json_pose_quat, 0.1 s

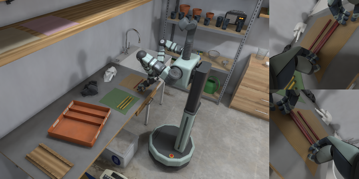R 388 -76 871, 3 2 -100, 99 12 4, 10, tips 11 28 104, 19 50 106, 3 50 106, -10 50 102. L 387 88 870, 1 -2 -100, -99 13 -1, 12, tips 11 -27 104, 20 -52 106, 3 -51 106, -11 -51 102. Base. Camera -305 1377 2039, 41 -67 -62, -84 -54 3
{"right": {"position": [0.388, -0.076, 0.871], "rotation": [0.007, 0.662, 0.749, 0.018], "gripper": 0.010, "thumb": [0.011, 0.028, 0.104], "index": [0.019, 0.050, 0.106], "middle": [0.003, 0.050, 0.106], "ring": [-0.010, 0.050, 0.102]}, "left": {"position": [0.387, 0.088, 0.870], "rotation": [0.003, 0.661, -0.750, 0.011], "gripper": 0.012, "thumb": [0.011, -0.027, 0.104], "index": [0.020, -0.052, 0.106], "middle": [0.003, -0.051, 0.106], "ring": [-0.011, -0.051, 0.102]}, "base": [0.000, 0.000, 0.000]}

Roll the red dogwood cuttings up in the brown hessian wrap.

{"right": {"position": [0.388, -0.076, 0.869], "gripper": 0.017, "thumb": [0.012, 0.024, 0.104], "index": [0.018, 0.055, 0.105], "middle": [0.003, 0.055, 0.105], "ring": [-0.010, 0.055, 0.102]}, "left": {"position": [0.387, 0.088, 0.869], "gripper": 0.018, "thumb": [0.012, -0.023, 0.104], "index": [0.018, -0.056, 0.105], "middle": [0.003, -0.056, 0.105], "ring": [-0.011, -0.056, 0.102]}}
